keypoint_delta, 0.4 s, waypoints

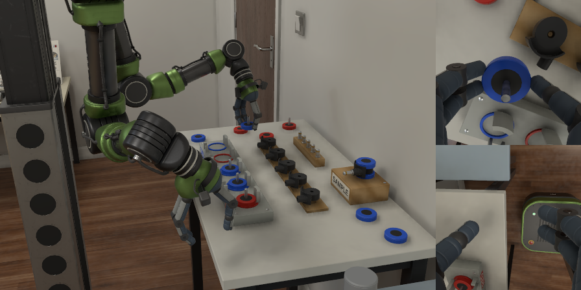R -35 538 853, 13 99 4, -95 13 -28, 62, tips 0 -40 146, 12 39 147, -12 39 147. L 88 577 1565, 6 100 4, 52 0 -85, 46, tips 0 31 145, 12 -31 147, -12 -33 146. Base. Camera 1510, -1 39 92, 100 3 0

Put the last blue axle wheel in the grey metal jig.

R500500500505500500496501499t500500500i500500500m500500500 L403494451483501505516500488t500497500i500504500m500503500 B501500500
